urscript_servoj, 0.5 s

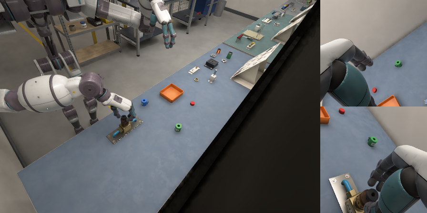R joints 82 27 -70 95 55 -65 22, 751 66 127, -1 0 -100, 75 66 -1, 33, tips 21 31 153, 33 85 154, 9 85 155. L joints 71 56 -18 115 61 -105 32, 649 380 425, 0 0 -100, -100 0 0, 119, tips 21 14 152, 30 -130 154, 6 -130 154. Torso joints 519. Camera 1213 -183 804, -43 50 -75, 68 73 9
servoj([1.4324, 0.4693, -1.2227, 1.6508, 0.9678, -1.1331, 0.3916]) # right
rq_move(183) # right
set_thumb([0.021, 0.031, 0.153]) # right
set_index([0.033, 0.085, 0.154]) # right
set_middle([0.009, 0.085, 0.155]) # right
servoj([1.2470, 0.9729, -0.3084, 2.0072, 1.0627, -1.8371, 0.5509]) # left
rq_move(0) # left
set_thumb([0.021, 0.014, 0.152]) # left
set_index([0.030, -0.130, 0.154]) # left
set_middle([0.006, -0.130, 0.154]) # left
set_torso([0.519])

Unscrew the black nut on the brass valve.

servoj([1.3602, 0.3280, -1.1731, 1.6993, 0.4820, -1.6303, 1.2142]) # right
set_middle([0.009, 0.085, 0.154]) # right
servoj([1.2501, 0.9713, -0.3108, 2.0079, 1.0611, -1.8395, 0.5519]) # left
